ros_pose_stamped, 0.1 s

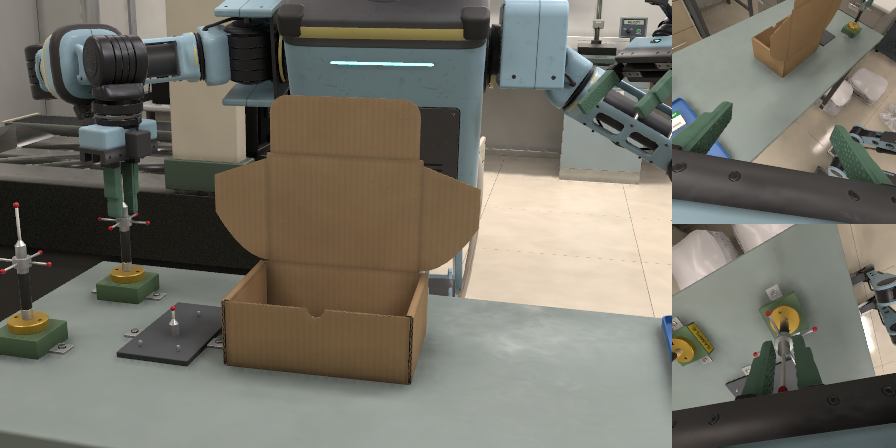R 459 -342 136, 0 -1 -100, -95 32 -1, 21. L 356 346 288, 45 -64 -63, -86 -50 -10, 110. Base. Camera 1568 142 452, -95 -15 -28, -16 99 1
right_pose: {position: {x: 0.4592, y: -0.3422, z: 0.1362}, orientation: {x: 0.583, y: -0.812, z: 0.007, w: 0.003}}
right_gripper: {position: 0.0208}
left_pose: {position: {x: 0.3557, y: 0.3458, z: 0.2880}, orientation: {x: 0.772, y: -0.467, z: 0.394, w: 0.174}}
left_gripper: {position: 0.1100}
base: {forward: 0.0000, left: 0.0000, turn_left: 0.000}

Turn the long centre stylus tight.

right_pose: {position: {x: 0.4592, y: -0.3422, z: 0.1372}, orientation: {x: 0.665, y: -0.747, z: 0.007, w: 0.002}}
base: {forward: 0.0001, left: 0.0001, turn_left: 0.000}
